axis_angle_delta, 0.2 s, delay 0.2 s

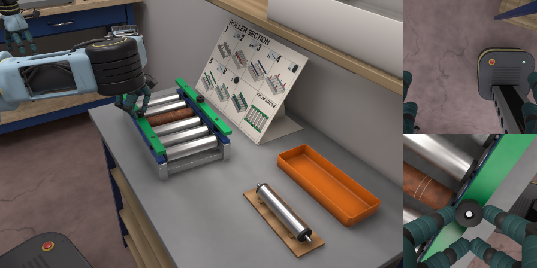R 435 -197 923, 0 0 -100, -97 -25 0, 23, tips 18 -20 130, 19 20 131, -19 7 127, -19 -7 127. L 329 291 993, 0 0 -100, 0 -100 0, 112, tips 19 66 131, 19 -66 131, -19 -66 131, -19 66 131. Base. Camera -51 -958 1482, 57 57 -59, 70 -71 0

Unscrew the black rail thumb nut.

right position: 1.9 -0.6 0.0; rotation: -0.01 0.00 -1.00 63.5; gripper: 3.7; thumb: 0.0 -0.6 0.1; index: 0.0 0.7 0.0; middle: 0.0 1.6 0.4; ring: 0.0 -1.6 0.4
left position: 0.0 0.0 0.0
base: 0.0 0.0 0.0
